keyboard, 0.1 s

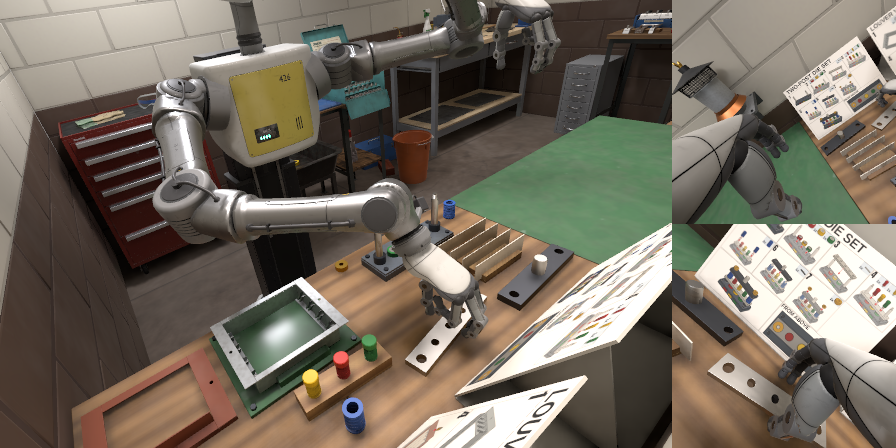R 134 500 452, 0 100 0, 72 0 -70, 55, tips 13 15 134, 26 86 136, 6 87 136, -11 43 71. L 358 171 816, 0 100 0, -59 0 81, 66, tips 12 -10 134, 25 -92 136, 6 -92 136, -11 -44 71. Base. Camera 534, -7 53 85, 99 13 0

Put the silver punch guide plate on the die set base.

R> f3 x1 thumb 1 2 0 index 0 -1 0 middle 0 -2 0
